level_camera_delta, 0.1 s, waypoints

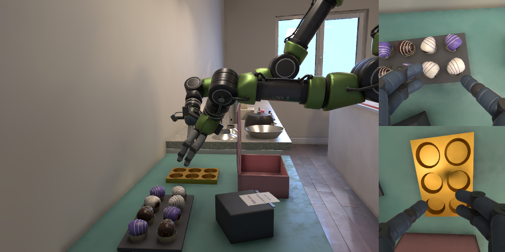R 3 274 1036, -1 99 -10, 18 10 98, 37, tips 0 -28 145, 12 26 147, -12 26 147. L -14 236 784, -53 85 3, 27 14 95, 51, tips 0 35 145, 12 -34 146, -12 -34 146. Base. Camera 394, -1 18 98, 100 4 0

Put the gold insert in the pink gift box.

R500500501500501500501t500500500i500500500m500500500 L488489496510470510501t500500499i500500500m500500500
